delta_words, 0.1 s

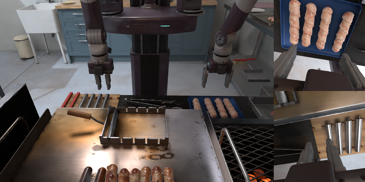R -158 445 718, 0 100 0, -100 0 7, 30. L 350 489 775, 0 100 0, -100 0 6, 94. Base. Camera 625, -2 55 83, 100 3 0

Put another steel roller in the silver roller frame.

R left 15 down 16 away 47 tipaway 0 B500500500
